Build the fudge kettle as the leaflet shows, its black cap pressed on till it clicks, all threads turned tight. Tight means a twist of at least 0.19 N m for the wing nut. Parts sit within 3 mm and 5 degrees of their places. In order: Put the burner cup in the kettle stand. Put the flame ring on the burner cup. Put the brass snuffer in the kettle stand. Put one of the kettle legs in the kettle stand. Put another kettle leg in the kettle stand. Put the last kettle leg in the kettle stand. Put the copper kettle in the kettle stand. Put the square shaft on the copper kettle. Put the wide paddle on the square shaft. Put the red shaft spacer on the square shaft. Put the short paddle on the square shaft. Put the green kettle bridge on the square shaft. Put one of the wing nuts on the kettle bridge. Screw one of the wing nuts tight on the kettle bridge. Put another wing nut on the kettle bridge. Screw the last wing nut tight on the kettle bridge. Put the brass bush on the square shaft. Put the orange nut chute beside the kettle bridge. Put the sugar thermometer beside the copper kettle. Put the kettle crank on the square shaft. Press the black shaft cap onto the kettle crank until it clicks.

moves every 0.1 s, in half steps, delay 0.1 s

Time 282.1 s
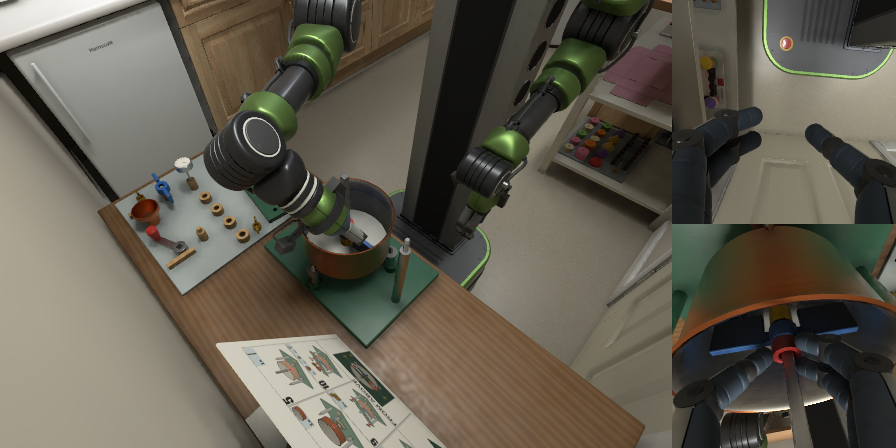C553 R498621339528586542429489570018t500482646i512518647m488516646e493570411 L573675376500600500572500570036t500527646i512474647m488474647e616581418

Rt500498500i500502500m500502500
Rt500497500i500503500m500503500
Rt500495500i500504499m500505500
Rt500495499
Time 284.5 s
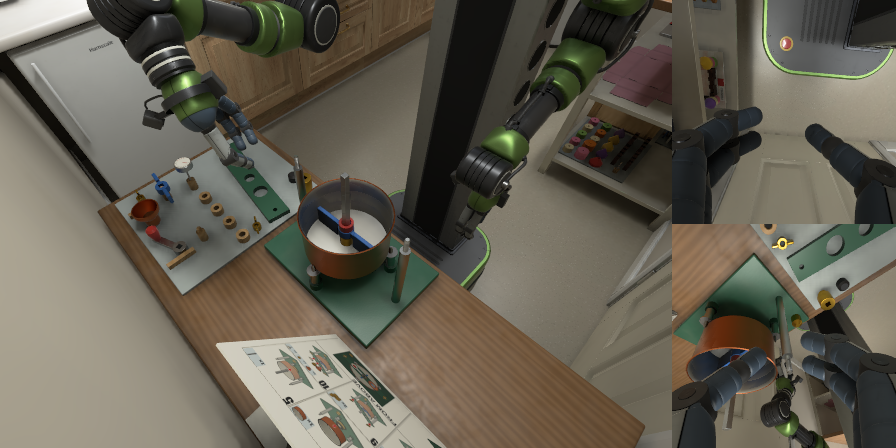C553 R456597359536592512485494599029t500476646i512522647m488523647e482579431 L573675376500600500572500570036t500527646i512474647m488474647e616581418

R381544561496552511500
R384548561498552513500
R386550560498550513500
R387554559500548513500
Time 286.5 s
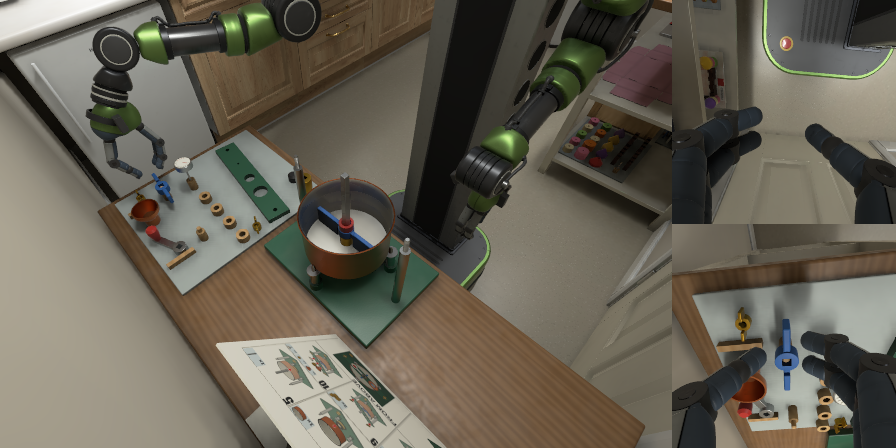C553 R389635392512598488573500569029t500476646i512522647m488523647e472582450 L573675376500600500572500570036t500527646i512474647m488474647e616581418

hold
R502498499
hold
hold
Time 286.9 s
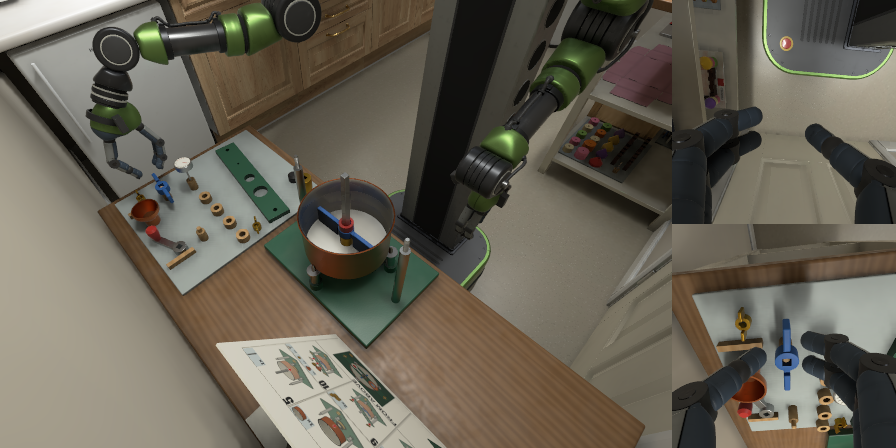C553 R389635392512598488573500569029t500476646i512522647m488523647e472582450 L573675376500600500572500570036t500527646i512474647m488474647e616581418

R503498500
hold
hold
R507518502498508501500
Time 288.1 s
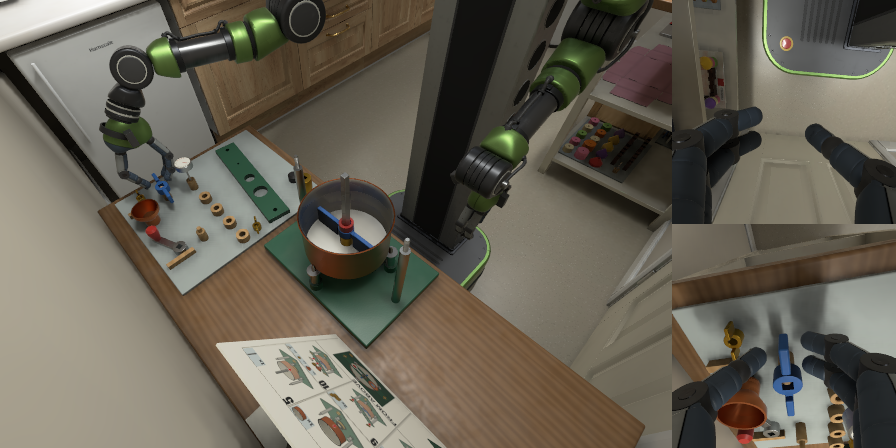C553 R390644392511598486577500563029t500476646i512522647m488523647e475583450 L573675376500600500572500570036t500527646i512474647m488474647e616581418

R501498502t500506500i500495500m500495500
hold
Rt500506500i500495500m500495500
Rt500506500i500495500m500495500
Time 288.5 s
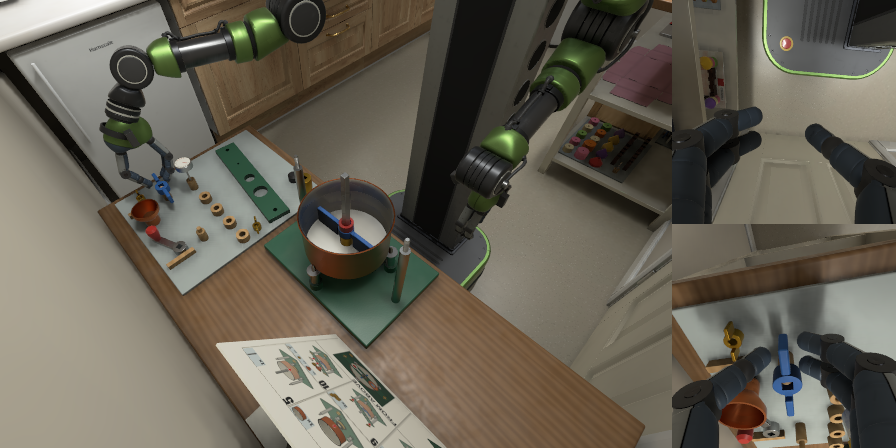C553 R390644392511598486577501563021t500481646i512519647m488519647e475583450 L573675376500600500572500570036t500527646i512474647m488474647e616581418

Rt500506500i500495500m500495500
Rt500506500i500495500m500495500
Ri500495500m500495500
Rt500503499i500498500m500498500
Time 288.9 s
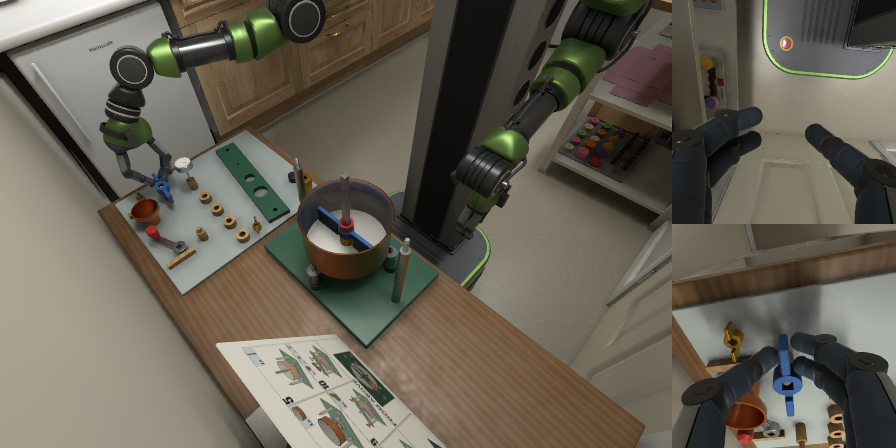C553 R390644392511598486577501563009t500488646i512513647m488514647e475583450 L573675376500600500572500570036t500527646i512474647m488474647e616581418

Rt500507497i500495498m500495498
Rt500513494i500491496m500491496
R503486500t500514493i500489495m500489495
R503464500
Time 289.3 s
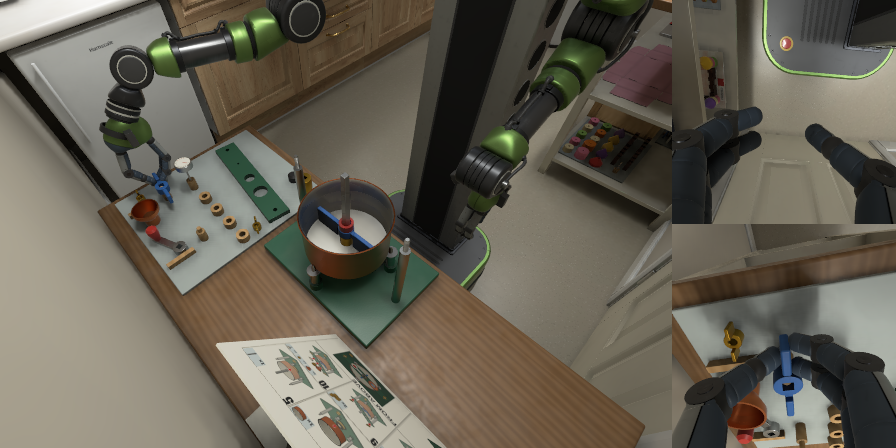C553 R390644392511598486577501563003t500491645i512511646m488511646e475583450 L573675376500600500572500570036t500527646i512474647m488474647e616581418

R518442493500494500500t500513494i500489496m500489496
R541426481500484500500
R571420463500470500500
R592420451500460500500
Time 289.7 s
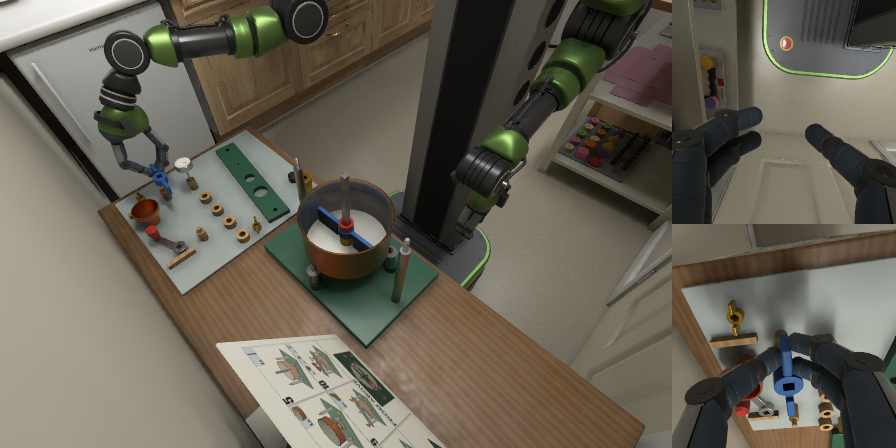C553 R394634390511598487574501567003t500491644i512511646m488511646e476583450 L573675376500600500572500570036t500527646i512474647m488474647e616581418

R604424443500454500500
R610428441502452499500
R610430438500450497500
R610432438500448497500
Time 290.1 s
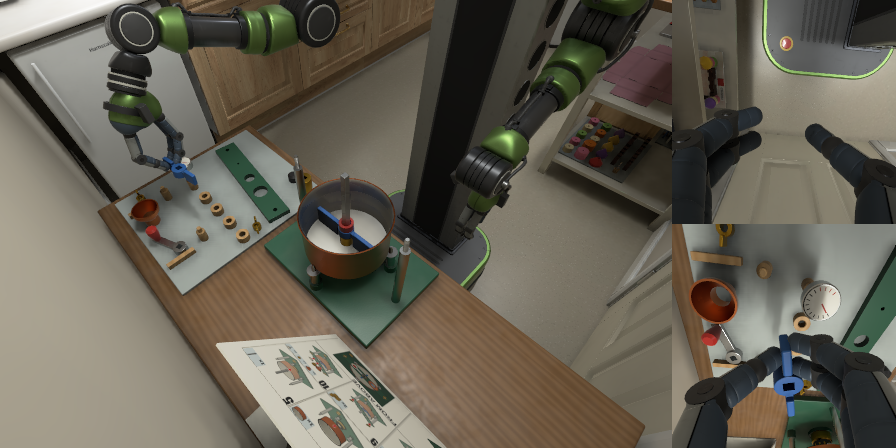C553 R411621380514599491554501584003t500491644i512511646m488511646e482585449 L573675376500600500572500570036t500527646i512474647m488474647e616581418

R611434440500448497500
R613434438499448498500
R615436437499446498500
R616440436500446500500
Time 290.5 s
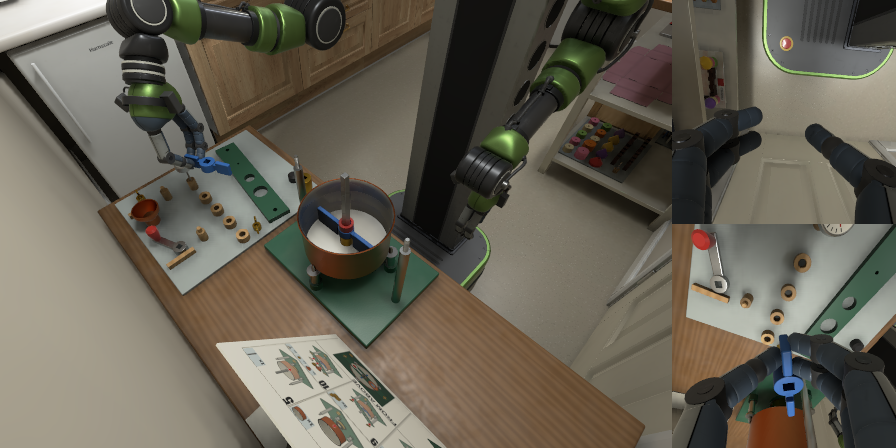C553 R430610369517599495526500597003t500491644i512511646m488511646e484585445 L573675376500600500572500570036t500527646i512474647m488474647e616581418

R617444437502444499500
R619446436502444499500
R619450436500444497500
R619452436499444498500
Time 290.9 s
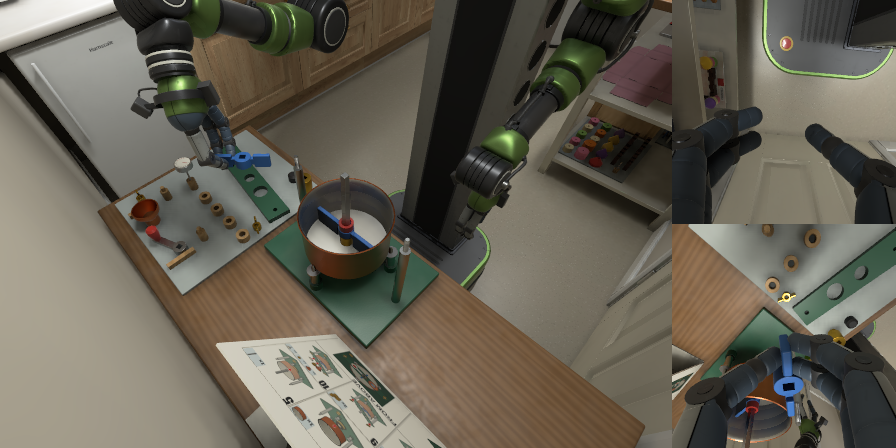C553 R450601358517599502493499600003t500491644i512511646m488511646e486583438 L573675376500600500572500570036t500527646i512474647m488474647e616581418

R620456435500444497500
R620460435500442497500
R622462434500444497500
R623462435500444500500t500512495i500488495m500488495
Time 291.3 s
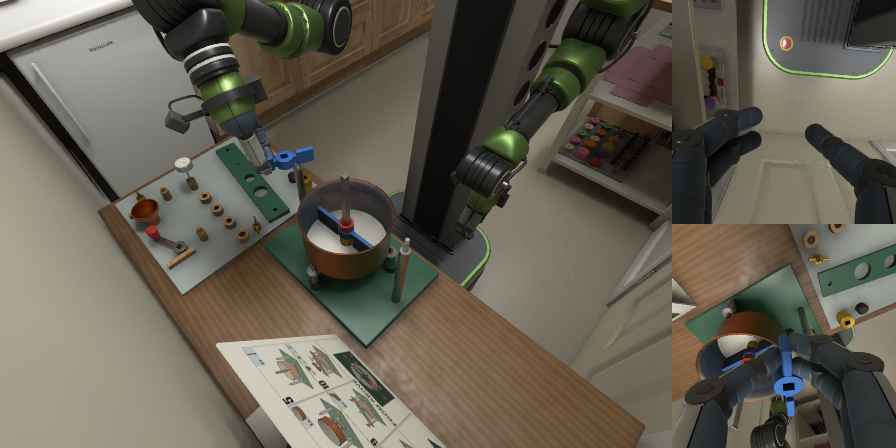C553 R470594347516598508460499592003t500491644i512511646m488511646e488580428 L573675376500600500572500570036t500527646i512474647m488474647e616581418

R616464439500448500500
R601468449500454500500
R574476464499468498500
R541486481499482498500
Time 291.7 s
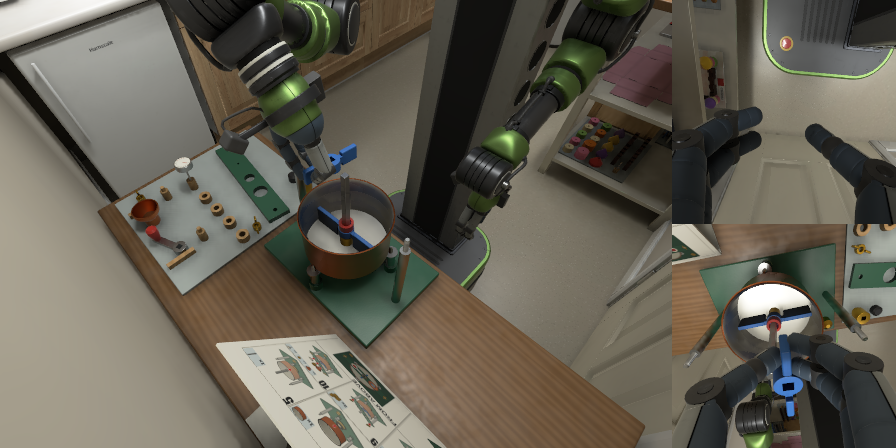C553 R489588336512598513435499576003t500491645i512511646m488511646e492574417 L573675376500600500572500570036t500527646i512474647m488474647e616581418

R516494494
hold
hold
hold
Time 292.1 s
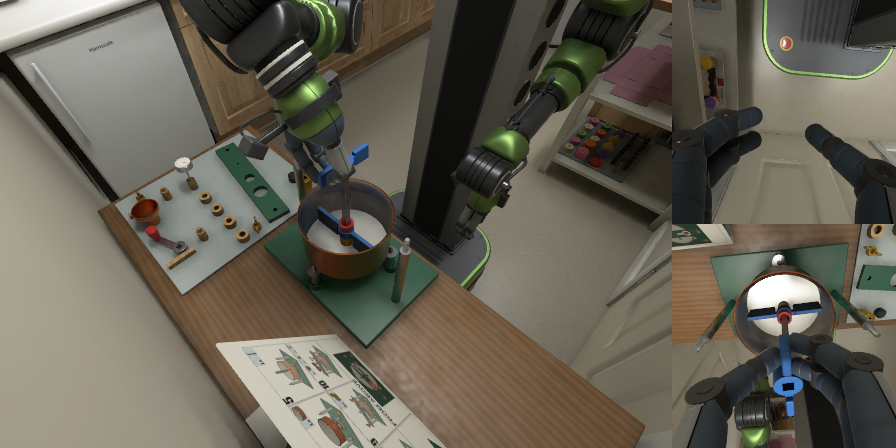C553 R493587335512598513431499572003t500491645i512511646m488511646e494572414 L573675376500600500572500570036t500527646i512474647m488474647e616581418

hold
hold
hold
R498498504
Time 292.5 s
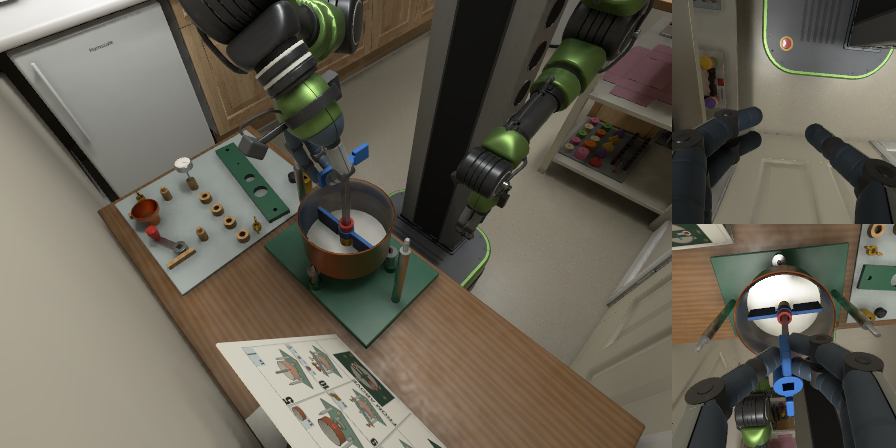C553 R493587335512598513431499572003t500491645i512511646m488511646e494572414 L573675376500600500572500570036t500527646i512474647m488474647e616581418

hold
hold
hold
R503508500507494502500
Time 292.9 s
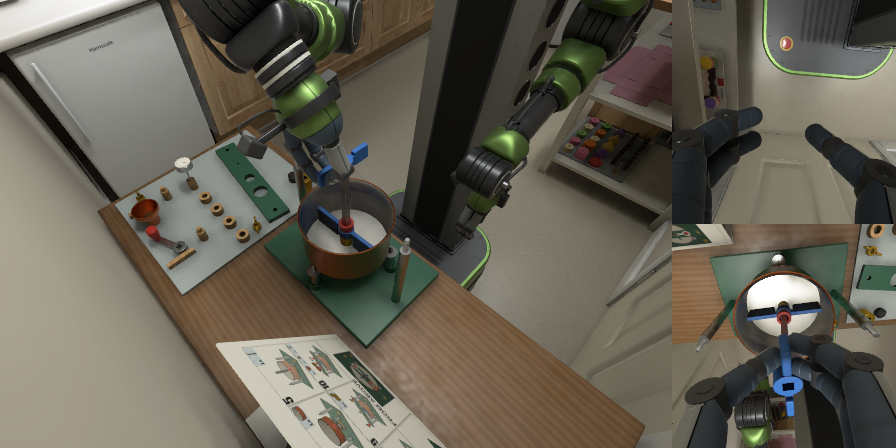C553 R492587335512598513431499572003t500491645i512511646m488511646e494573414 L573675376500600500572500570036t500527646i512474647m488474647e616581418

R504516499512490505500
R504520499512490505500
R503518500
R501518502
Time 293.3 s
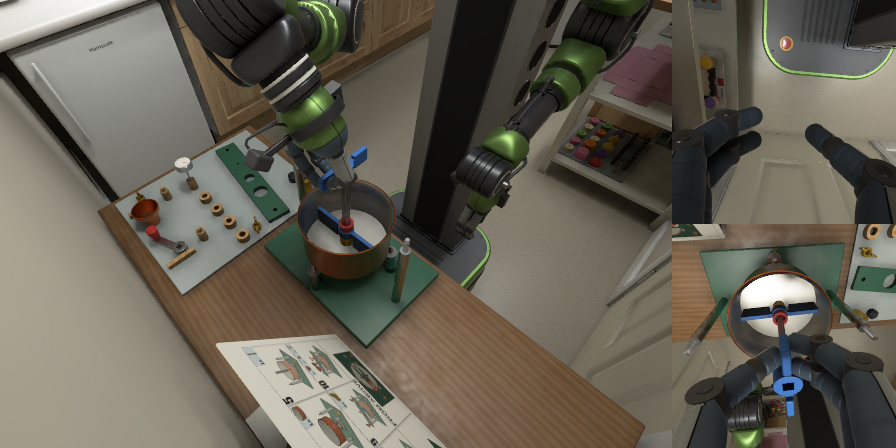C553 R493590334510598519428494569003t500491645i512511646m488511646e494571412 L573675376500600500572500570036t500527646i512474647m488474647e616581418

R500516503
hold
R500504503
hold
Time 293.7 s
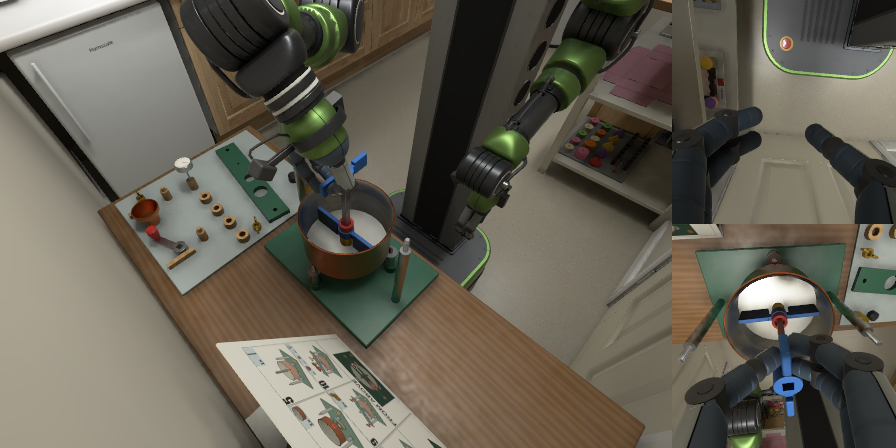C553 R493592334509598520427493569003t500491645i512511646m488511646e495571412 L573675376500600500572500570036t500527646i512474647m488474647e616581418

hold
hold
R501524504
R501550504501502502500
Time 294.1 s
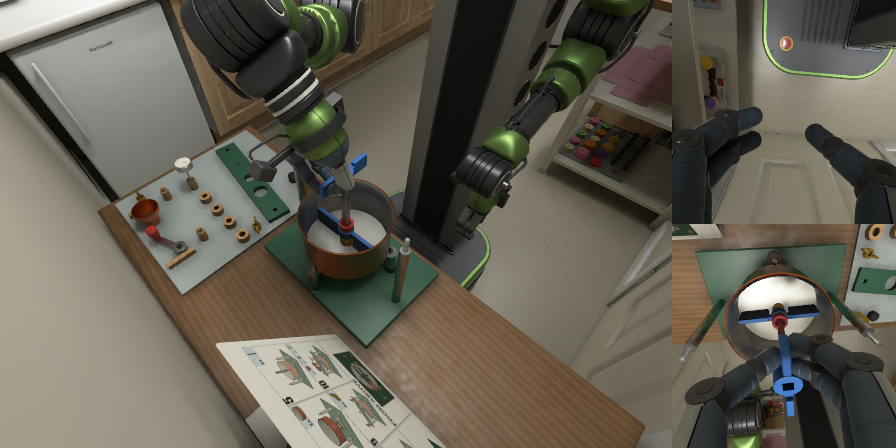C553 R493592334509598519427493569003t500491645i512511646m488511646e495571412 L573675376500600500572500570036t500527646i512474647m488474647e616581418

R501576504
R500586503501504502500t500511495
R500592503
R500590503500504500500
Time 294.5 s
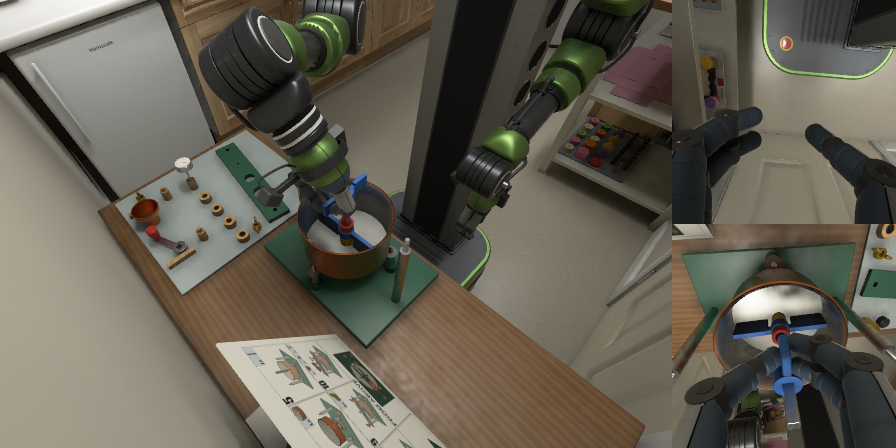C553 R493605334509597520429492569003t500491645i512511646m488511646e496574415 L573675376500600500572500570036t500527646i512474647m488474647e616581418

R500576503
R500558503
R500534503
hold
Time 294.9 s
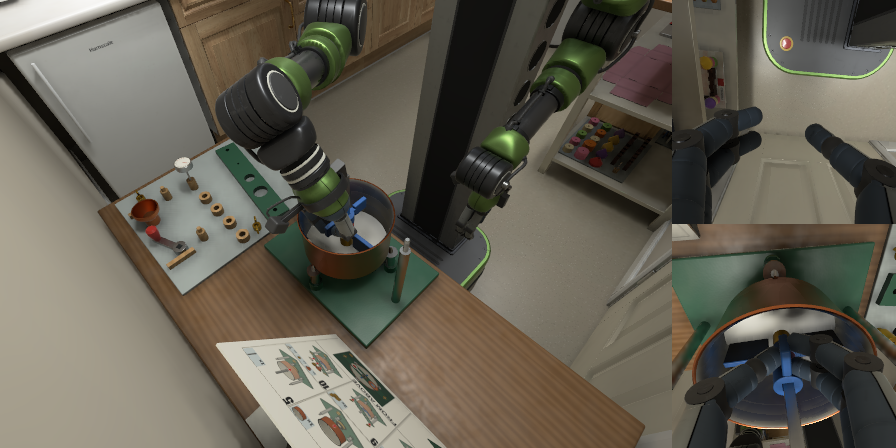C553 R493618334509597521429492570003t500491645i512511646m488511646e496576418 L573675376500600500572500570036t500527646i512474647m488474647e616581418

hold
hold
Rt500509496i500491496m500491496
Rt500503499i500497499m500497499
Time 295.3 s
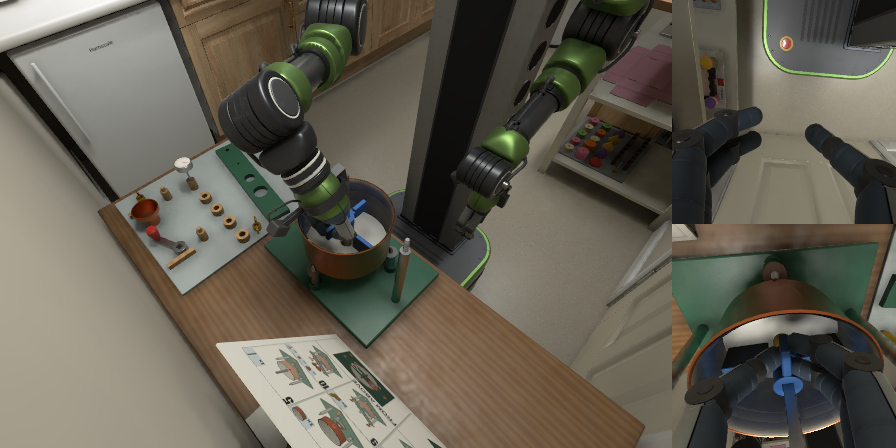C553 R493619335509597520429492570003t500491645i512511646m488511646e496576418 L573675376500600500572500570036t500527646i512474647m488474647e616581418

Rt500499500i500501500m500501500
Rt500498500i500502500m500502500
Rt500497500i500503500m500503500
Rt500496500i500504500m500504500
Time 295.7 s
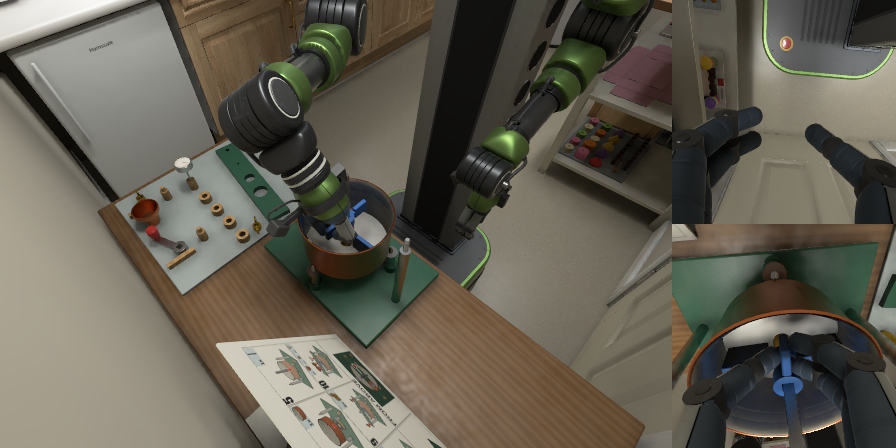C553 R493619335509597520429492570007t500489645i512513646m488512646e496576418 L573675376500600500572500570036t500527646i512474647m488474647e616581418

Rt500487500i500512500m500512500
Rt500479500i500519500m500519500
Rt500476500i500522500m500522500
hold
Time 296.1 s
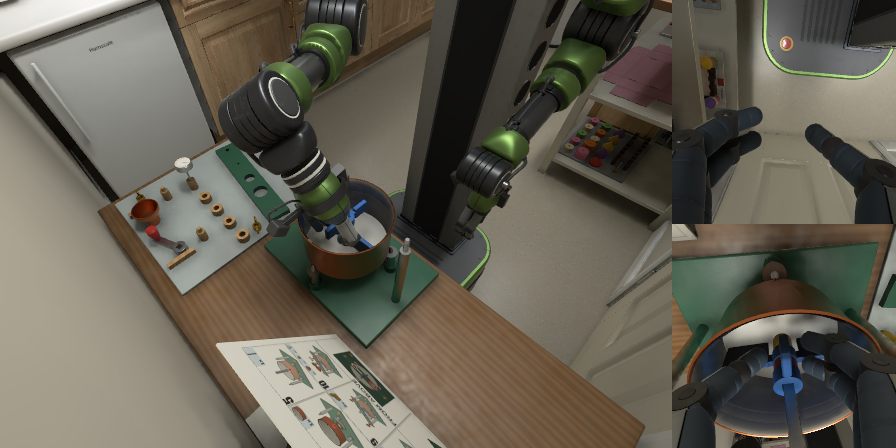C553 R493619335509597520429492570036t500473645i512526647m488526647e496576419 L573675376500600500572500570036t500527646i512474647m488474647e616581418

hold
hold
R501496502
R501478502
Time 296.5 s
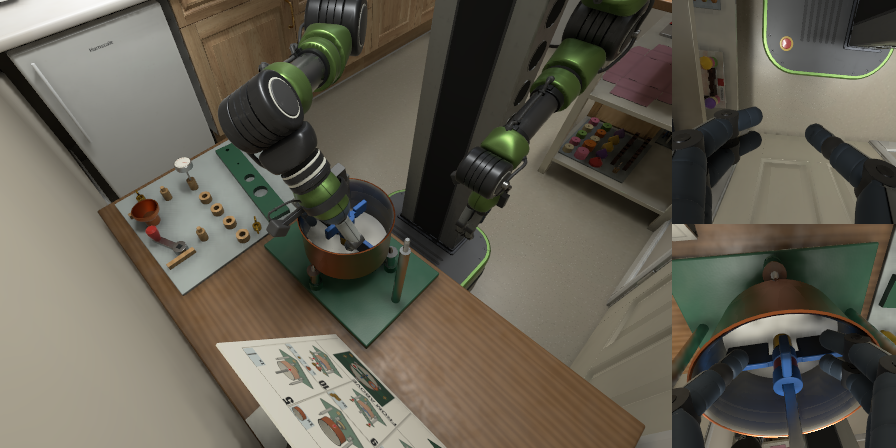C553 R493619335509597520429492570060t500461645i512538646m488538646e496576419 L573675376500600500572500570036t500527646i512474647m488474647e616581418

R501454502
R500432503
R500420503
R500416503
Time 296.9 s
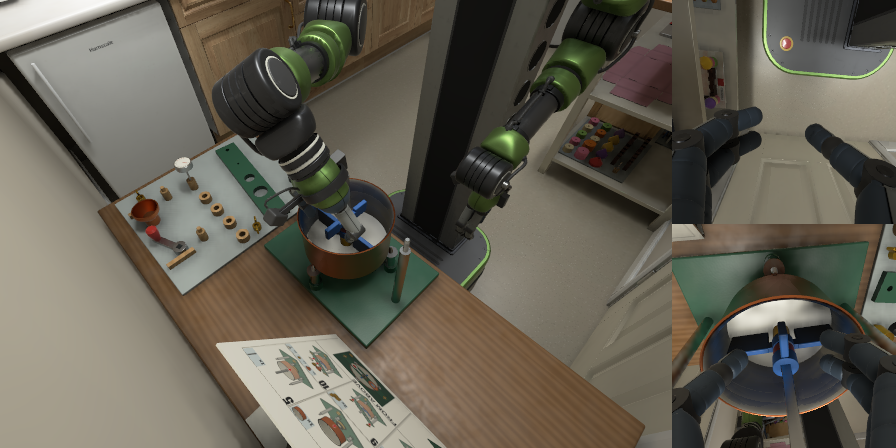C553 R493611335509598520429492570061t500460645i512538646m488538646e496575418 L573675376500600500572500570036t500527646i512474647m488474647e616581418

R500412503
R500412503
R500414503
R495420510493492501500
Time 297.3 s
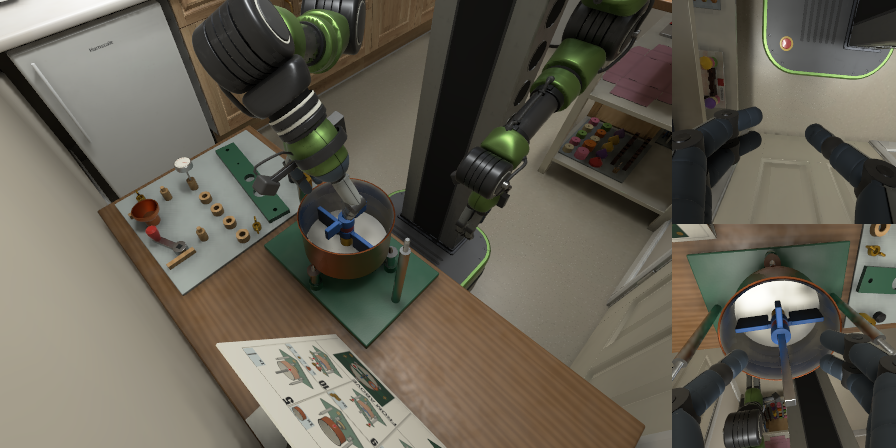C553 R493597335509598520429492570061t500460645i512538646m488538646e495573414 L573675376500600500572500570036t500527646i512474647m488474647e616581418

R490430516484482503500
R482452528475472508500
R477476538468464512500
R474494543459458519500
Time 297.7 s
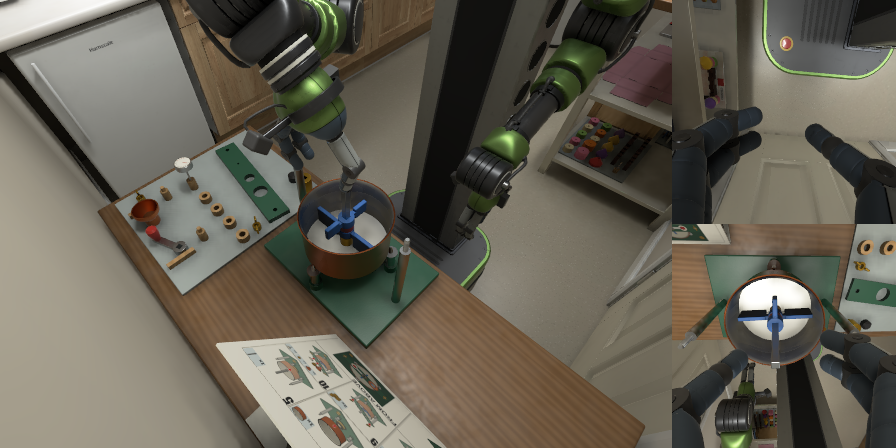C553 R491586337505599511422497563061t500460645i512538646m488538646e494572414 L573675376500600500572500570036t500527646i512474647m488474647e616581418

R472502545454452526500
R472504545449446535500
R472506545448442547500
R472506547450438558500
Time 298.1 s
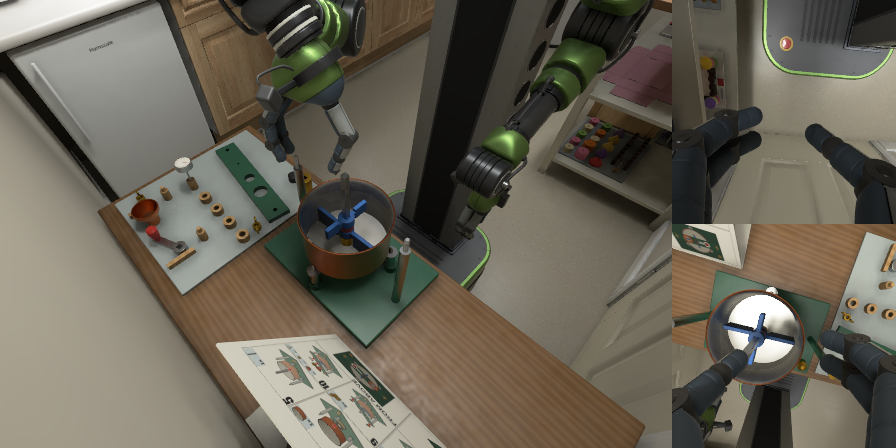C553 R486586343489598482408497539061t500460645i512538646m488538646e496580425 L573675376500600500572500570036t500527646i512474647m488474647e616581418

R470506549455434567500
R470506549462428576500
R469508550470422585500
R469508550484418592500
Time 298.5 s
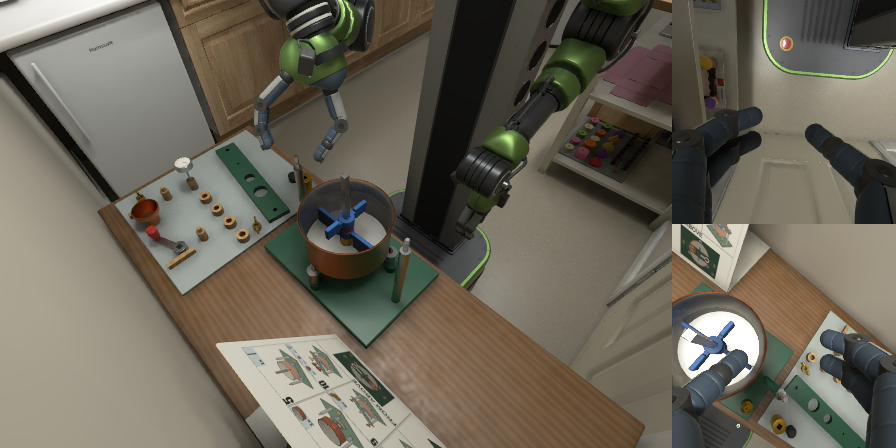C553 R480587351467579449407464505061t500460645i512538646m488538646e501588444 L573675376500600500572500570036t500527646i512474647m488474647e616581418

R468510548496414598500
R466512547509410600500
R466516547521408600500
R465518545533410595500
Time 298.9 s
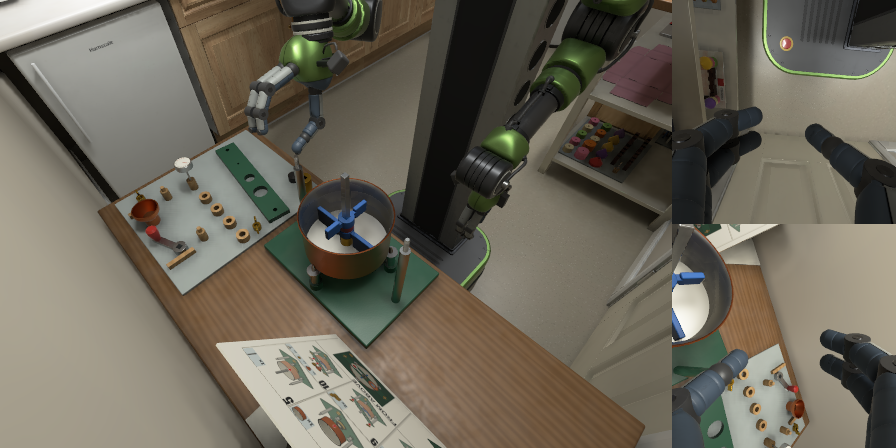C553 R474589358460556428448421467061t500460645i512538646m488538646e507591460 L573675376500600500572500570036t500527646i512474647m488474647e616581418

R465520543545412590500
R464522541554414583500
R464524541562416573500
R463528539567422561500
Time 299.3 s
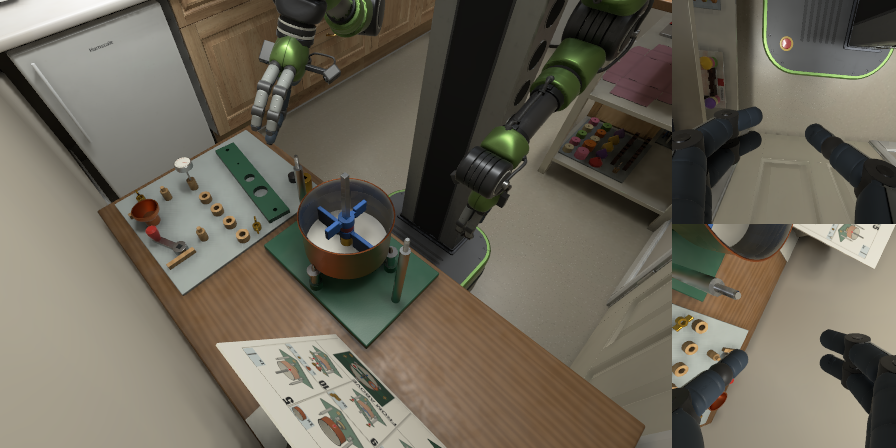C553 R468592365471557423517424437061t500460645i512538646m488538646e509591467 L573675376500600500572500570036t500527646i512474647m488474647e616581418

R464530538571426550500
R464534538572432539500
R466538537572436526500
R467542538570438514500
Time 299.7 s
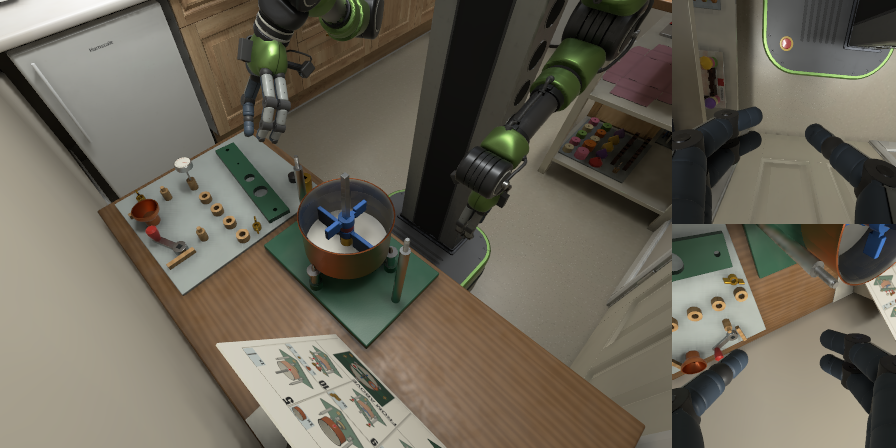C553 R462598372482579442564464432061t500460645i512538646m488538646e508591464 L573675376500600500572500570036t500527646i512474647m488474647e616581418

R467546538566438507500
R468548540558436501500
R468552540553432497500
R468552540543428495500
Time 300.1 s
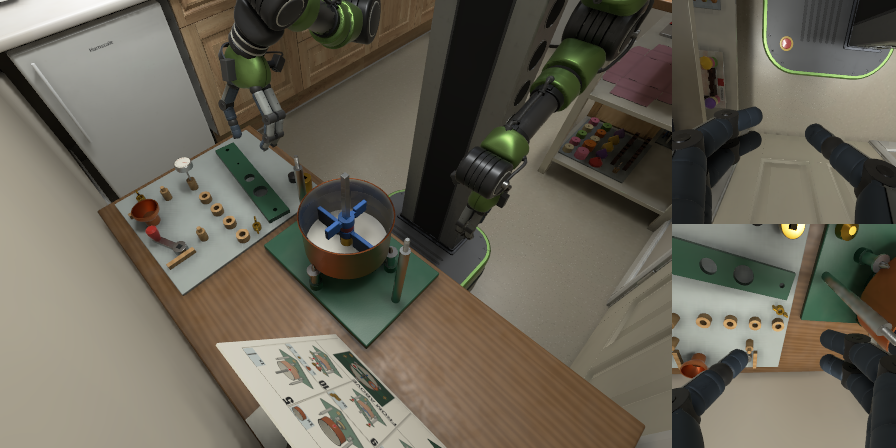C553 R456607379495595471587490452061t500460645i512538646m488538646e505590458 L573675376500600500572500570036t500527646i512474647m488474647e616581418

R465552540536424496500
R465554540526420496500
R465554540518418500500
R465556540513418502500
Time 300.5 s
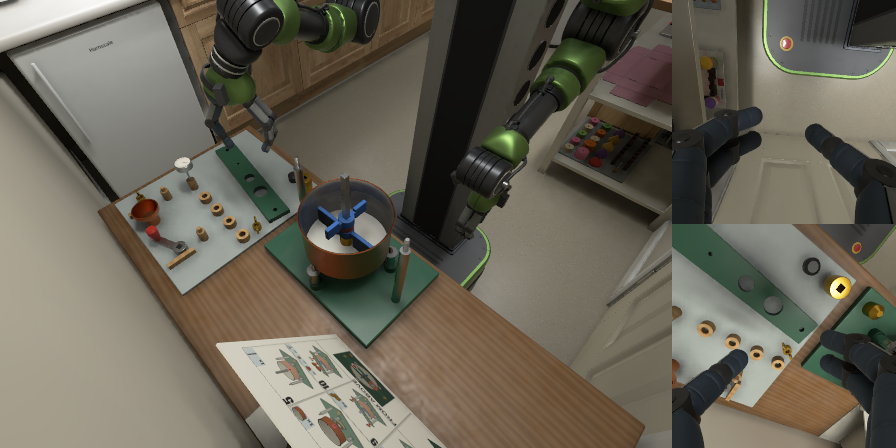C553 R450616386507599492600493494061t500460645i512538646m488538646e504590459 L573675376500600500572500570036t500527646i512474647m488474647e616581418

R465556540508422506500
R467558538503428510500
R469562537500436513500
R476572533499448511500
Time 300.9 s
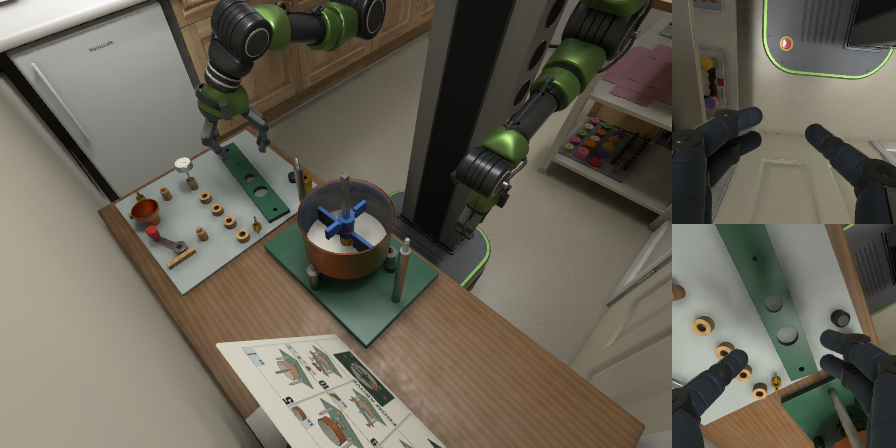C553 R444626393505600500592495538061t500460645i512538646m488538646e507591465 L573675376500600500572500570036t500527646i512474647m488474647e616581418

R482580528499462508500
R491578521500476506500
R496566511
R500542503
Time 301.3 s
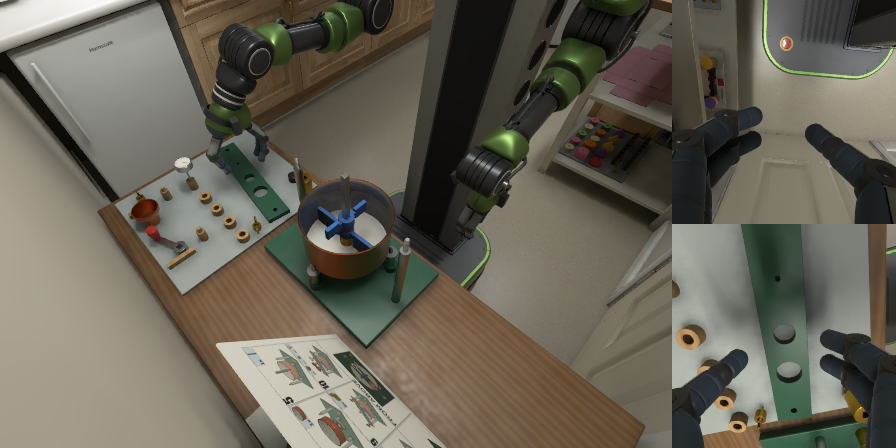C553 R441639397501600500582499557061t500460645i512538646m488538646e512591471 L573675376500600500572500570036t500527646i512474647m488474647e616581418

R501520502
hold
hold
hold
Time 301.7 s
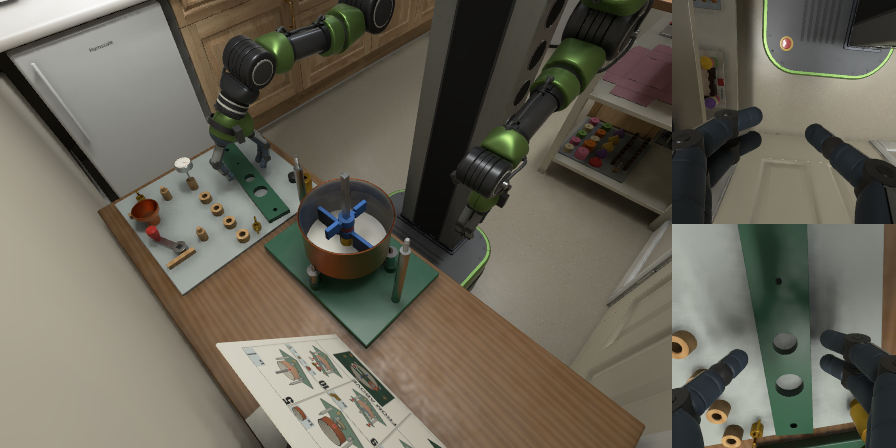C553 R441643397501600500581500558061t500460645i512538646m488538646e512591472 L573675376500600500572500570036t500527646i512474647m488474647e616581418

R503516500498500501500
R503534500
R503542500
R501536502
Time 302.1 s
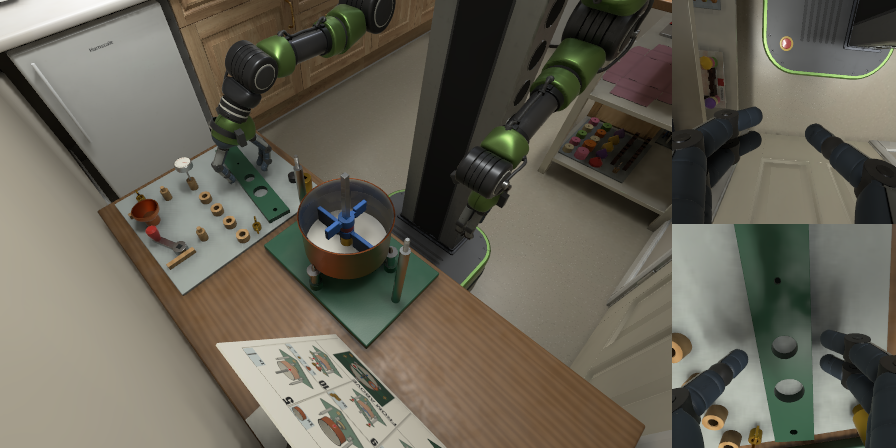C553 R442646397500600500581500558061t500460645i512538646m488538646e513591472 L573675376500600500572500570036t500527646i512474647m488474647e616581418

R500522500
R500510500
hold
hold
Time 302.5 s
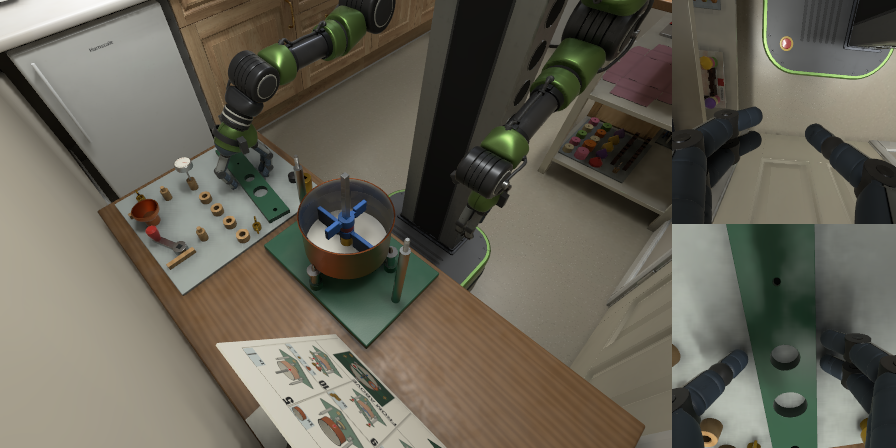C553 R441650397500600500581500558061t500460645i512539646m488538646e513591472 L573675376500600500572500570036t500527646i512474647m488474647e616581418

Rt500504500i500496500m500496500
Rt500505500i500495500m500495500
Rt500505500
Rt500505500i500495500m500495500
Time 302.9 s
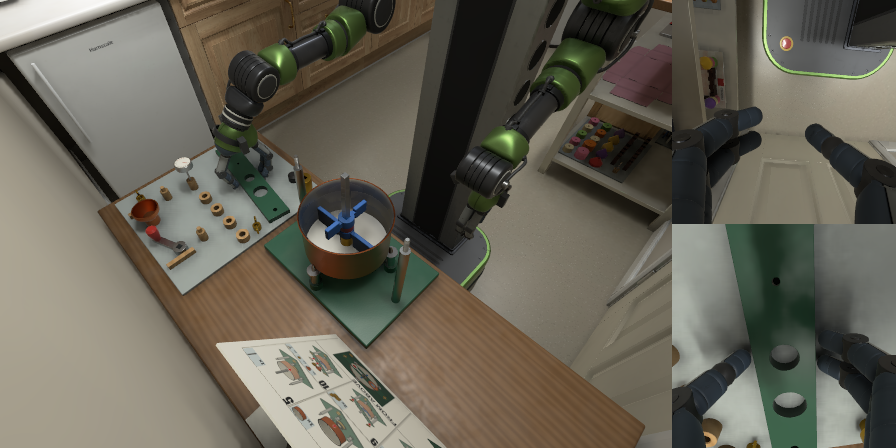C553 R442650397500600500581500558055t500464645i512536646m488535646e513591472 L573675376500600500572500570036t500527646i512474647m488474647e616581418

Rt500504500i500495500m500496500
Rt500507499i500495499m500495499
Rt500520495i500485497m500484497
Rt500533487i500475493m500474492
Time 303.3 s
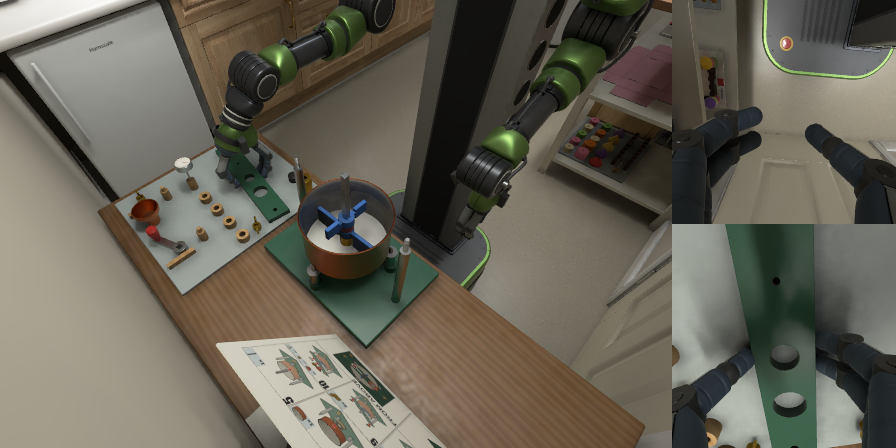C553 R442650397500600500581500558048t500467645i512533646m488533646e513591472 L573675376500600500572500570036t500527646i512474647m488474647e616581418

R501496502t500533487i500474493m500473492
R500474500t500530488
R500446500t500527491i500476494m500475494
R502408499t500525492i500478495m500477494
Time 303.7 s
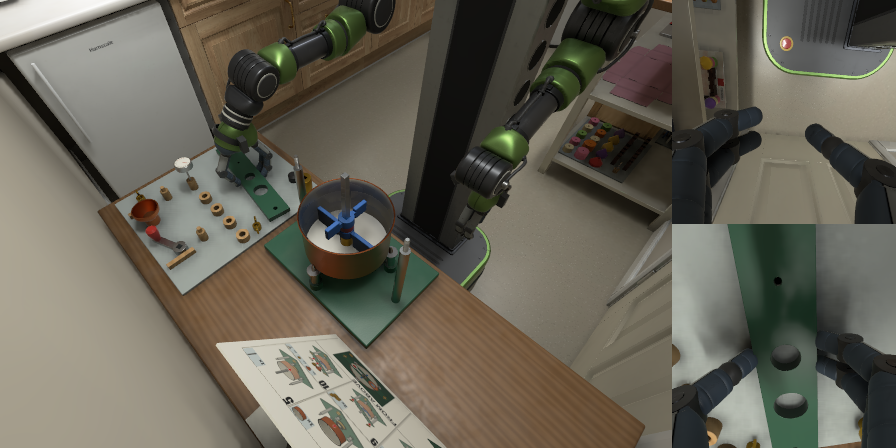C553 R442649397500600500581500558046t500470644i512532646m488532646e513591472 L573675376500600500572500570036t500527646i512474647m488474647e616581418

R503380497t500523493i500479495m500478495
R508366494501498502500t500522493i500480495m500479495
R511360491t500521494i500481495m500480495
R515362487500498500500t500520494
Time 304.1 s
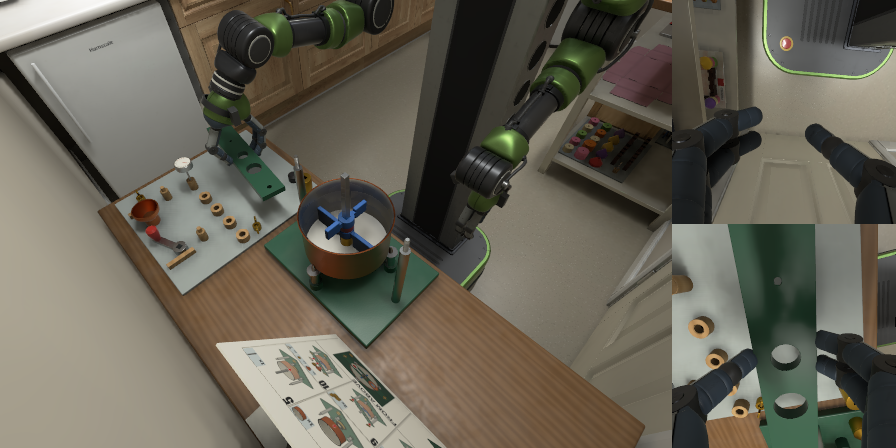C553 R442629396499600500581501558046t500470644i512532646m488533646e512591472 L573675376500600500572500570036t500527646i512474647m488474647e616581418

R518362485500498500500i500482496
R524366479500496500500m500481496
R531366471500496500500t500520495
R540372464500494500500
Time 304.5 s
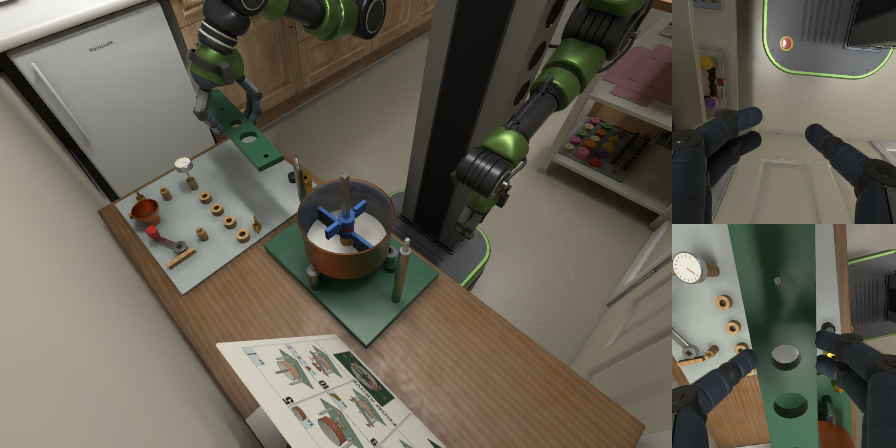C553 R445606393499600499580501560046t500469644i512532646m488533646e507591466 L573675376500600500572500570036t500527646i512474647m488474647e616581418

R549378453502494499500
R562392443502492499500
R571404432500492497500t500519495i500484496m500483496
R580420424499490498500t500518495i500485496
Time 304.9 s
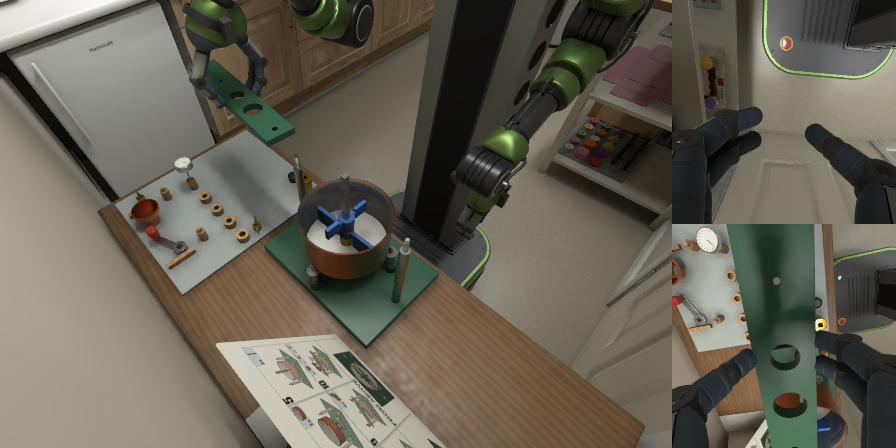C553 R454587385499600500578501563046t500469645i512532646m488532647e500590453 L573675376500600500572500570036t500527646i512474647m488474647e616581418

R586432419499490498500m500484496
R594448416500492500500i500486497
R595462411500494500500
R597480410500494500500
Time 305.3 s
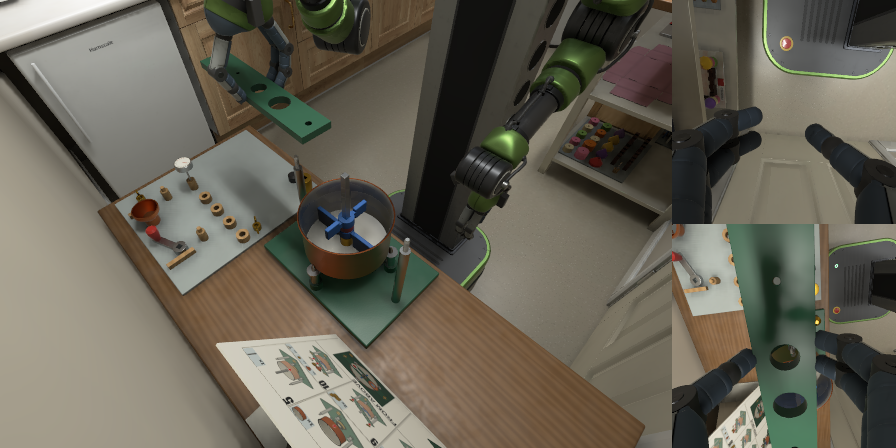C553 R468576371499600500575500567046t500469645i512532646m488532646e499586438 L573675376500600500572500570036t500527646i512474647m488474647e616581418

R598498409
R597516410499496498500
R595528411
R594538413
